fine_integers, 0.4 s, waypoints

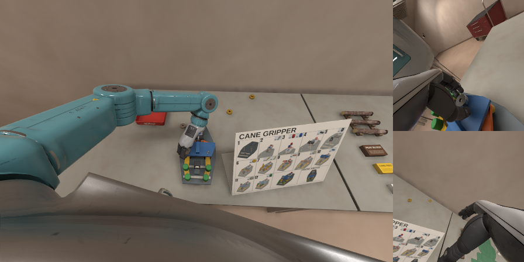R 426 -363 1298, 0 0 -100, 100 0 0, 96, tips 15 -12 123, 21 106 124, 4 106 125. L 352 125 869, -11 2 -99, 96 -24 -11, 35, tips 15 -22 124, 24 -72 126, 6 -72 125. Base. Head 15 57. Camera 111 18 1426, 52 14 -84, 26 -97 0
42590,-36283,129754,-22195,-22213,17,9600,1502,-1202,12308,2122,10563,12425,404,10632,12533,35215,12494,86944,-24071,-18757,1140,3492,1548,-2165,12440,2418,-7155,12583,639,-7159,12530,0,0,0,2640,10009

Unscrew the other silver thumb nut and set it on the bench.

42592,-36257,129755,-22193,-22215,15,9600,1500,-1198,12309,2123,10560,12426,403,10630,12534,35220,12469,86947,-24042,-18792,1123,2541,1548,-2665,12440,2418,-6455,12583,639,-6659,12530,5,-1,-2,2621,10003
